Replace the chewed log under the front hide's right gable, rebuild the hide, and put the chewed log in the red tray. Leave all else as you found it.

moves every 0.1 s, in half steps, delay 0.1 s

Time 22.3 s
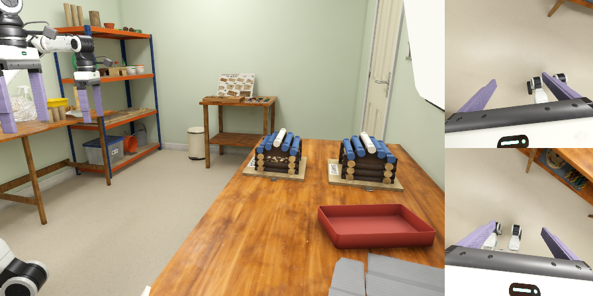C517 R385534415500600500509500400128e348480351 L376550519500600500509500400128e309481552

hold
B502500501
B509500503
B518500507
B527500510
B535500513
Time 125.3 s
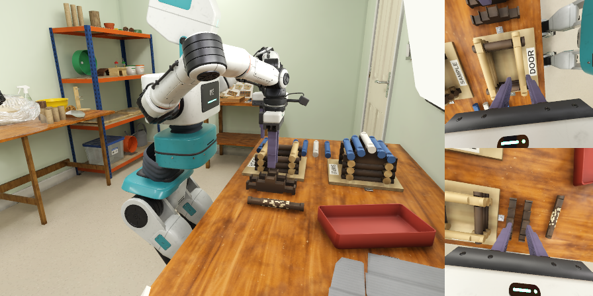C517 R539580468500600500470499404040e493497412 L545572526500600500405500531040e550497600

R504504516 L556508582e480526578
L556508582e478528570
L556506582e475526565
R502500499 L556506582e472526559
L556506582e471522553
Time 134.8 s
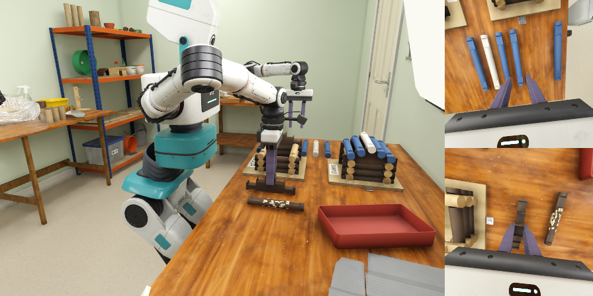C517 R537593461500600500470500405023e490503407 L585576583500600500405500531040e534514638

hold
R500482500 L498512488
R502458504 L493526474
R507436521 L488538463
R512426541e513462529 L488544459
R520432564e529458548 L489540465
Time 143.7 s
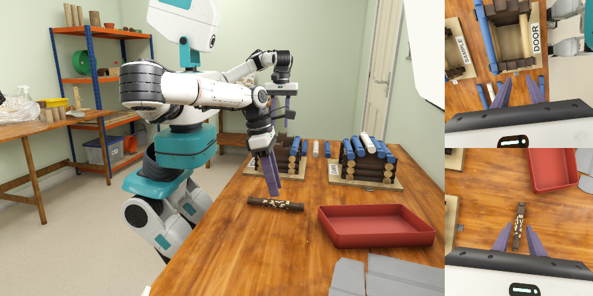C517 R536588434525597493470500405040e462510393 L557566544500600499405501531040e545500617

L473518595
L473518595
L473522595
L473528592
L478544579
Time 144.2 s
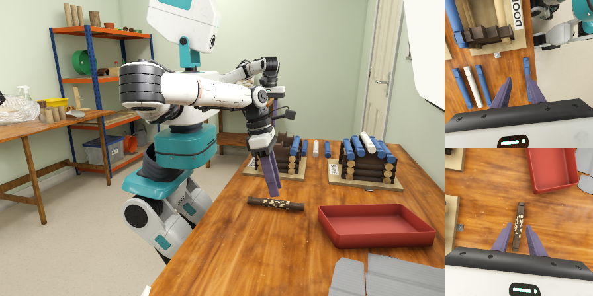C517 R536588434525597493470501405040e462510393 L549572571500600499405501531040e530512641

L484566560
L489570539
L494556519
L498534505
hold
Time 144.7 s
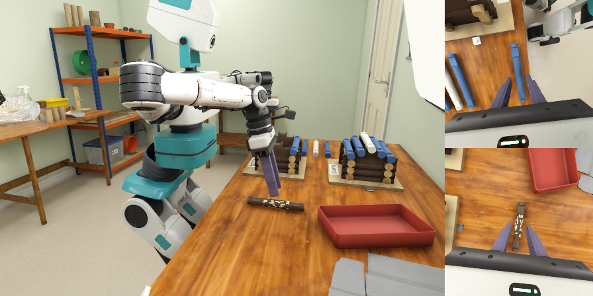C517 R536588434525597493470500405040e462510393 L546587583500600500405500531040e516525652

L500502500
hold
hold
L503516501
L503534501
L500540500
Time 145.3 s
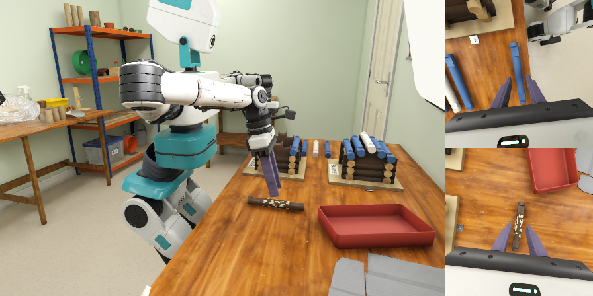C517 R536588434525597493470500405040e462510393 L546591583500600500405500531040e516526652

L500538500500500500479
L500530500
L500518500
L500508500
hold
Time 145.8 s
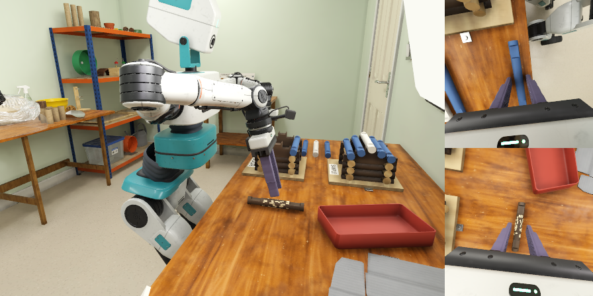C517 R536588434525597493470500405040e462510393 L546599583500600500405500531032e516527652

hold
hold
L500500500500500500494
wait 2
L500476500
L500450500
L499424498e501478497
L499406494e510470493
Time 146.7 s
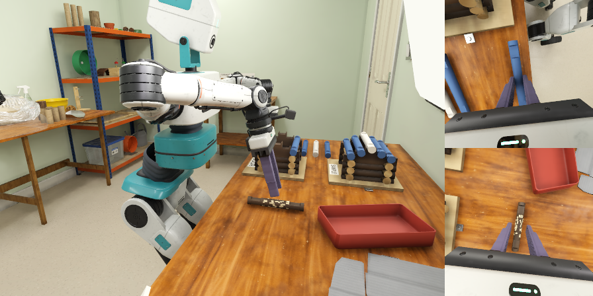C517 R536588434525597493470500405040e462510393 L546593583500600500405500531023e516527652

L498406474e530460480
L494420449e549444464
L492448423e564432445
L491474404
L492486396
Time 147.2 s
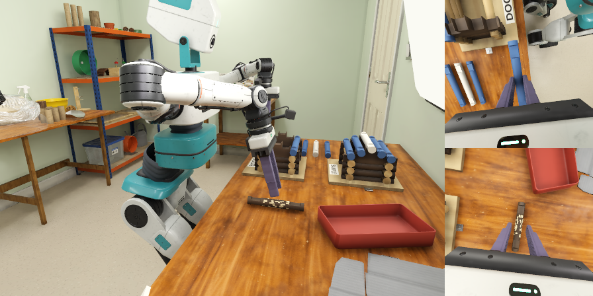C517 R536588434525597493470500405040e462510393 L545571573500600501405500531023e526513644

L491490395
L490492393e555450406
L488492394e546454402
L491492395e538462399
L491494395e531470399
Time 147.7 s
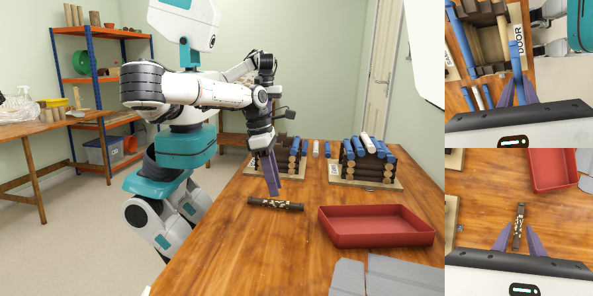C517 R536588434525597492470500405040e462510393 L542568544500600501405500531023e543498618

L492496396
L492502405
L495520442
L500534478
L503524496
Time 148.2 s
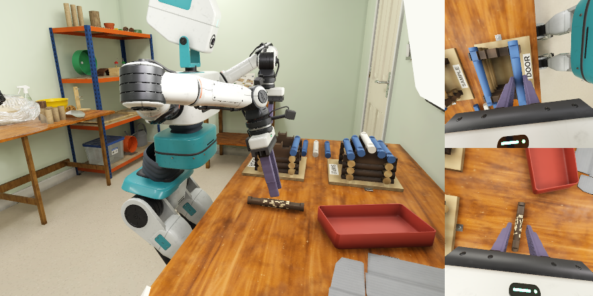C517 R536588434525597493470500405040e462510393 L539569519500600501405500531023e549493592

hold
hold
L500510500
L500520500
L500520500e501500497
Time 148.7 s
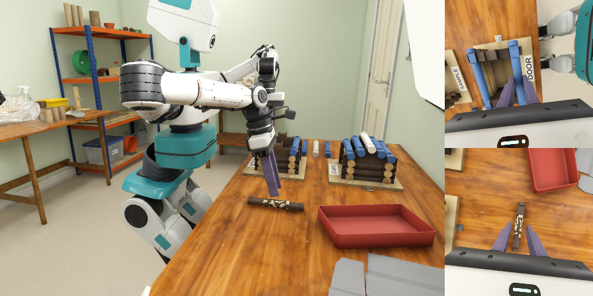C517 R536588434525597493470500405040e462510393 L539573518500600500405500531023e551495592

L500516500
L500516500
L500516500
L500508500
L500502500
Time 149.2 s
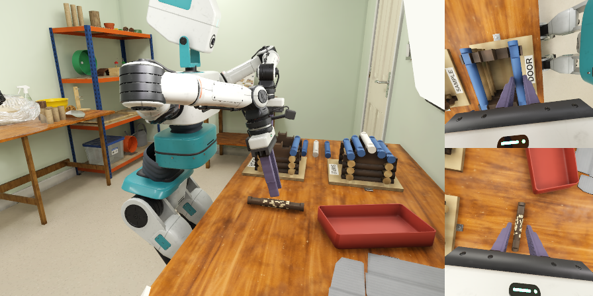C517 R536588434525597493470500405040e462510393 L539578518500600500405500531023e551496591

hold
hold
L500502500500498500517
hold
L500502500500500500500
hold
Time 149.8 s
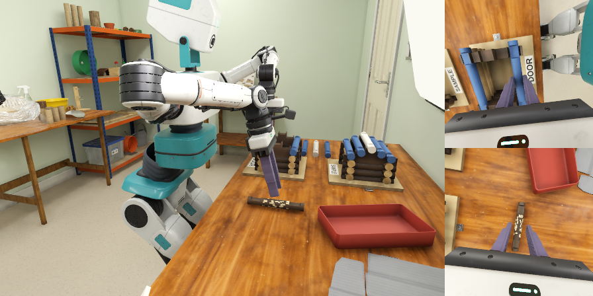C517 R536588434525597493470500405040e462510393 L539578518500600500405500530023e551496591

hold
hold
L500486500
L500466500
L505442502
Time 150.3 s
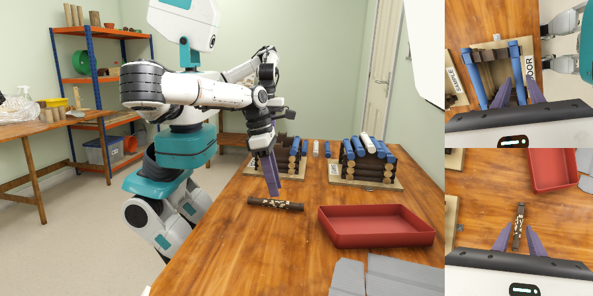C517 R536588434525597493470500405040e462510393 L539576518500600500405500530040e551496591

L515422508
L535432520
L564470537e492502538
L583500547e498516544
L589512551
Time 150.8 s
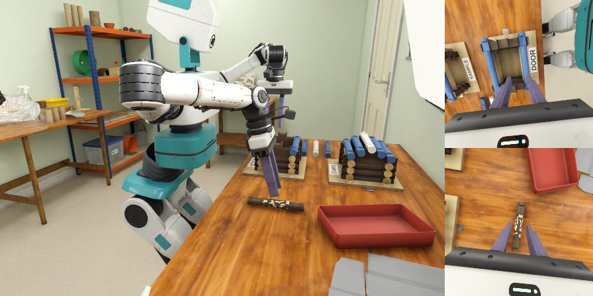C517 R536588434525597493470500405040e462510393 L550562524500600500405500530040e548493598

L589514551
L589516551
L589516551
L588516549e500516518
L588514549
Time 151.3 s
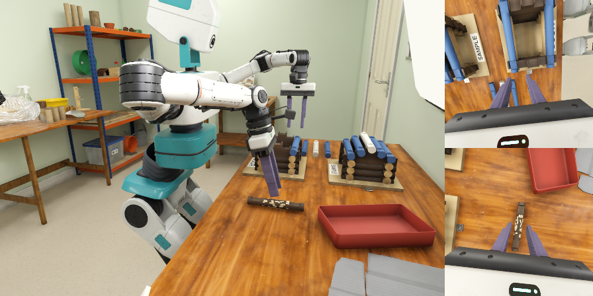C517 R536588434525597493470500405040e462510393 L575566538499600500405499530040e549501608

L588514549
L588516549
L588514549
L588518549
L586526548e511516483
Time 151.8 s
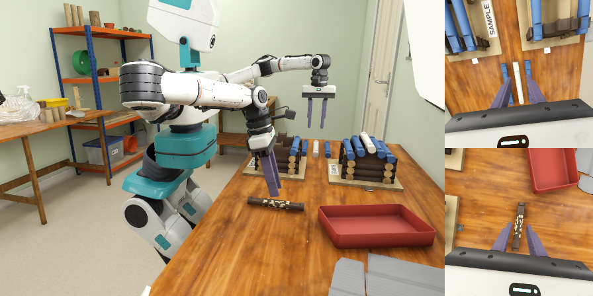C517 R536588434525597493470500405040e462510393 L600570552499600500405499530040e551507609

L575542540
L559562531
L540568520
L520556508
L505536502
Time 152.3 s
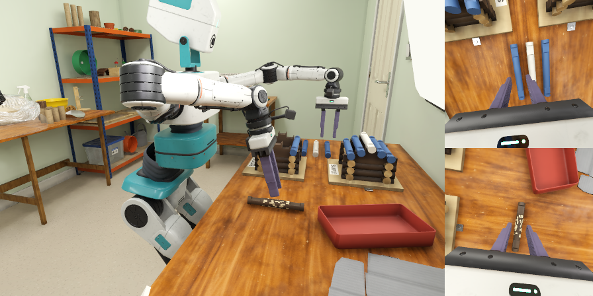C517 R536588434525597493470500405040e462510393 L616585561499600500405499530040e555515605

hold
hold
L501500497
hold
L499510498
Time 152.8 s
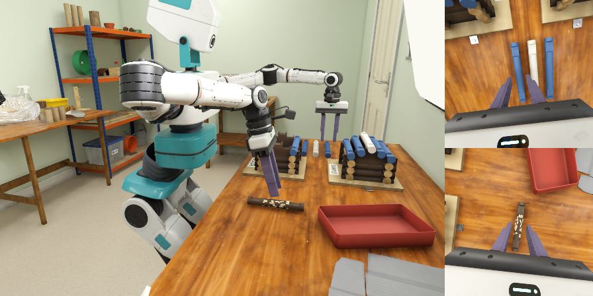C517 R536588434525597493470500405040e462510393 L616588561500600500405500530040e555517605

L499528498
L500542500502502499500e502512499
L500542500e500510500
L500530500500500500500
hold
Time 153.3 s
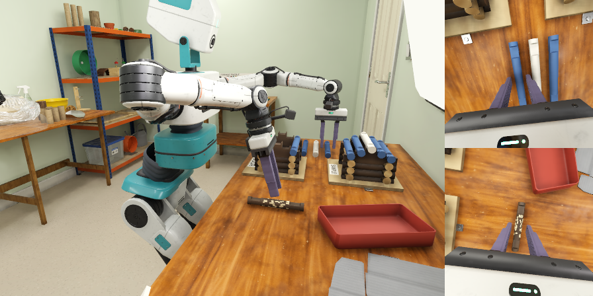C517 R536588434525597493470500405040e462510393 L616596561500600501405500531040e556519605

hold
L500498500500500500479
L500500500
L500502500
hold
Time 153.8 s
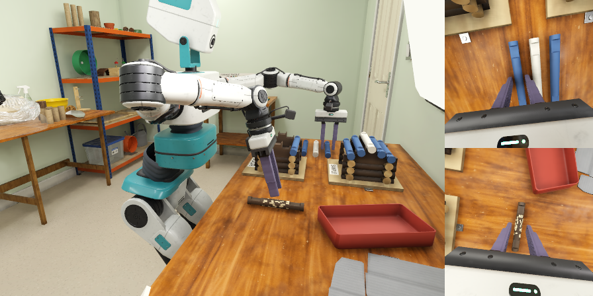C517 R536588434525597493470500405040e462510393 L616597561500600500405500531024e556520604

hold
hold
L500500500500500500494
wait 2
L499476498
L496448497
L486424487
L471414474e488456504
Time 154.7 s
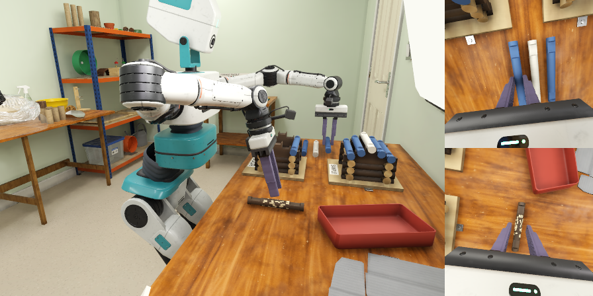C517 R536588434525597493470500405040e462510393 L615590560500600500405500531023e555518605

L450424456e487456505
L434444442e489464501
L426462435e493472495
L421468430e494476492
L421470430e496476484
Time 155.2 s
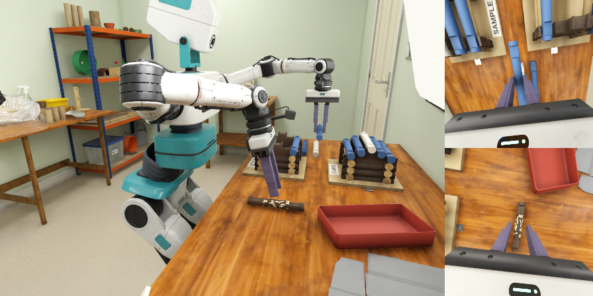C517 R536588434524597493470500405040e462510393 L599573546501600501405501531023e553508605

L421470430e498476479
L423472429e499474471
L423470429e498472465
L421470430e496474462
L422474432e496474457
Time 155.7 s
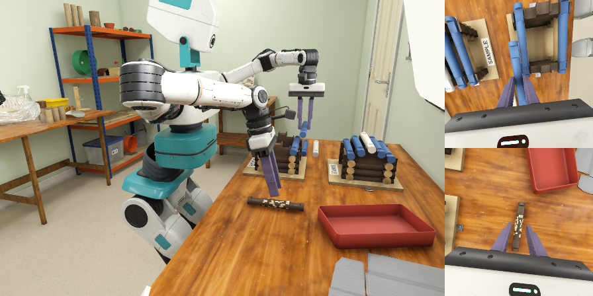C517 R536588434525597493470500405040e462510393 L577565526501600501405500530023e552500598

L425484433e497478454
L431500436e499486454
L454522459e502500470
L480534483
L496526497
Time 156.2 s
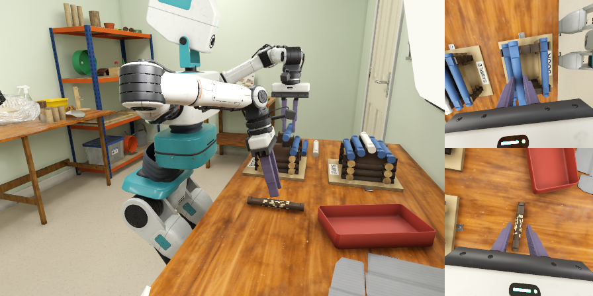C517 R536588434525597493470500405040e462510393 L560565512501600501405500531023e551495586

hold
L500500500
hold
L500502500
L500510500
L500516500
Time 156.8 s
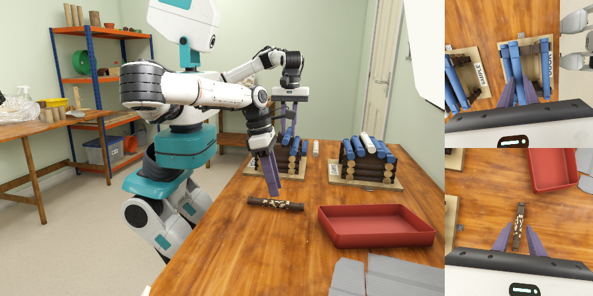C517 R536588434525597493470500405040e462510393 L560567511500600500405500531023e552497586

L500518500
L501518502
L501516502
L502514499498500501500
hold
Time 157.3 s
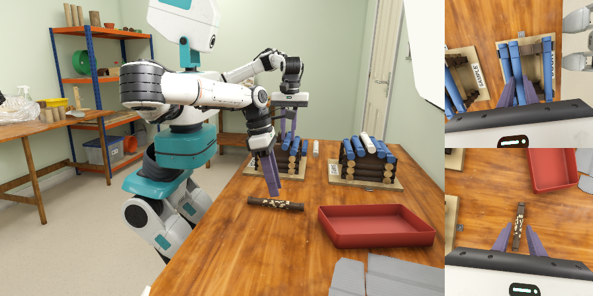C517 R536588434525597493470500405040e462510393 L560572512500600500405500531023e553499586

L500502500
hold
hold
L500502500500500500510
L500502500500500500505
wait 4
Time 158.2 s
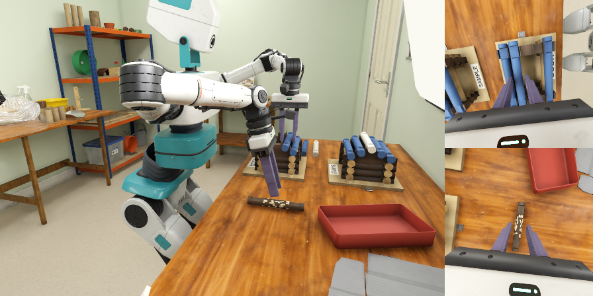C517 R536588434525597493470500405040e462510393 L560573511500600500405500530033e553500586

hold
hold
L500488500
L500468500
L508458516500500500512e489480514
L526464545e490486541
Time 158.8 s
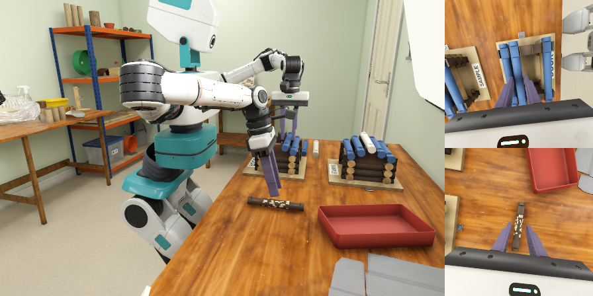C517 R536588434525597493470500405040e462510393 L560570511500600500405500531028e553499586

L539478567e493500560
L546494580e493510569
L548502585e491516570
L548506585e487518567
L547506586e485518562
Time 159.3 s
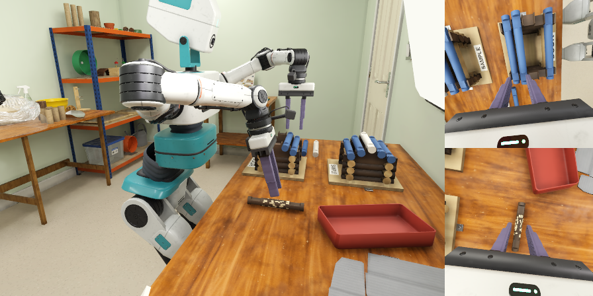C517 R536588434525597493470500405040e462510393 L571565530500600499405500531040e550499603

L548504585e485520557
L548506585e484518551
L548512585e484518547
L546522580e485522541
L542542573e488528538
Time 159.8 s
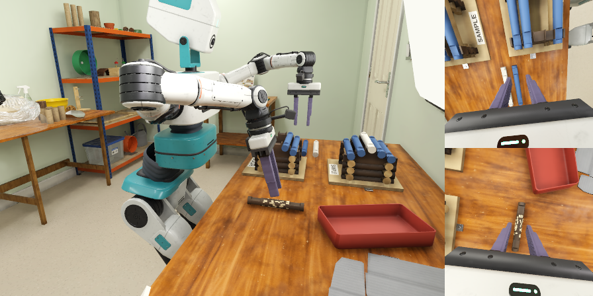C517 R536588434525597493470500405040e462510393 L584567554500600499405500531040e546505618

L536562560e492532529
L526576541e497532520
L513572525
L506556511
L502534504
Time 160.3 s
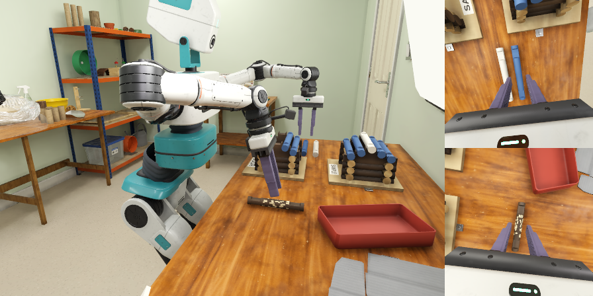C517 R536588434525597493470500405040e462510393 L592584568499600500405500531040e544513626

L500512500
L499502498
hold
hold
L502518499
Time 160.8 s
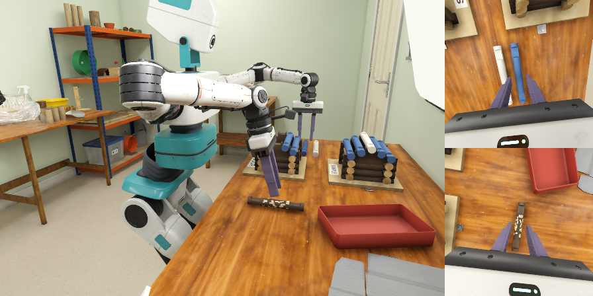C517 R536588434525597493470500405040e462510393 L593588568500600500405500530040e545515626

L503536501
L501542502
L498536501
L500520500
L500506500
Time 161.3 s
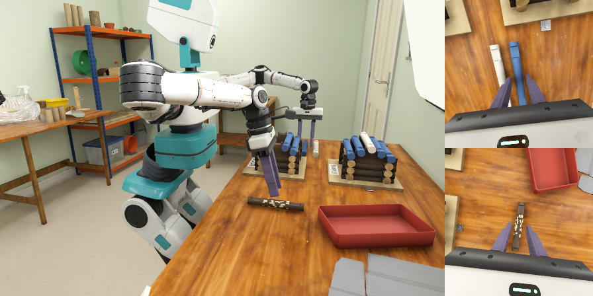C517 R536588434525597493470500405040e462510393 L593596568500600500405500531040e545518626

hold
L500500500500500500479
hold
L500502500
hold
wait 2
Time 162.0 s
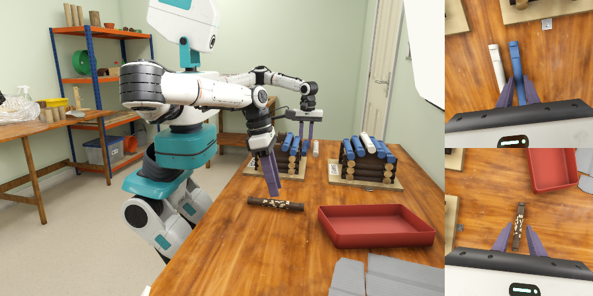C517 R536588434525597493470500405040e462510393 L593597568500600500405500531023e546519626

hold
hold
L500476500500500500494
L500450500e494474501
L499422498
L499404498
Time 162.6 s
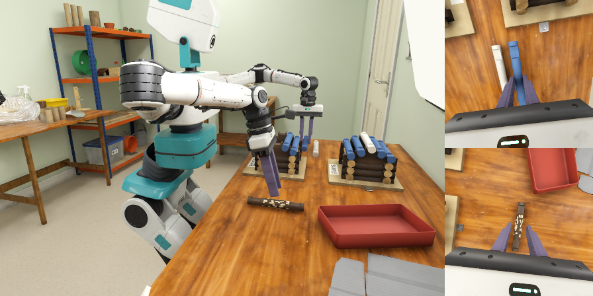C517 R536588434525597493470500405040e462510393 L593590568500600500405500531023e545516626

L495398494
L485400485
L468418465e498460483
L452440446e500462478
L440466432e506472472
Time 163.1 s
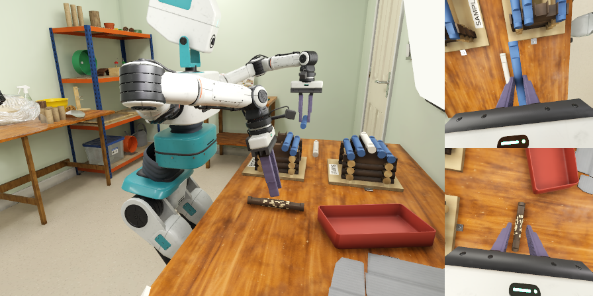C517 R536588434525597493470500405040e462510393 L588564563500600500405500530023e543506624

L434486424500500500500e509478470
L432496420e511480465
L430500421e513480460
L430502421e514480452
L432500420e513478446
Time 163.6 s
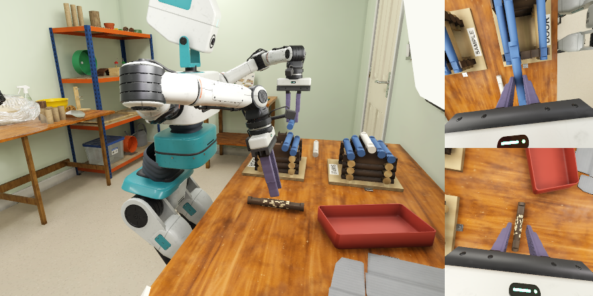C517 R536588434525597493470500405040e462510393 L569561541501600501405501530023e546499614

L432500420e512478440
L430500421e510478436
L433502422e507480431
L439508430e505484435
L462524457e506498459
